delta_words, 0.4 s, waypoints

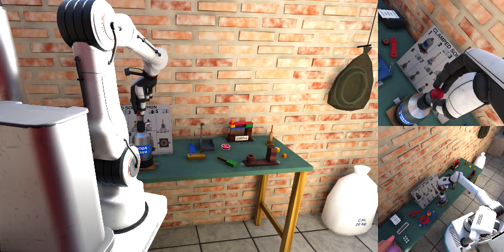R -235 286 1018, -3 100 2, -55 -4 84, 22, tips 21 44 177, 34 88 178, 9 87 178, -14 57 89, -30 56 80. Base. Camera 586, 0 33 94, 100 -1 0

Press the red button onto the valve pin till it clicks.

R up 3 close 3t500503500i500500500m500499500r500501500l500500500 B500500500
